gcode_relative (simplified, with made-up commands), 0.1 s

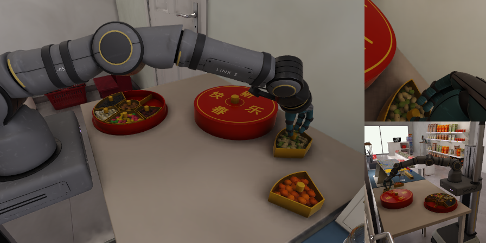R 684 -213 902, 5 1 -100, 100 7 5, 19, tips 12 23 104, 18 55 105, 3 55 105. Base. Camera 215 -508 1254, 36 76 -54, 89 -46 -5

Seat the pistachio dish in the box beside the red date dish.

G91 G1 X0.0 Y-0.2 Z-3.3 A0.0 B0.0 C0.0 S10.7
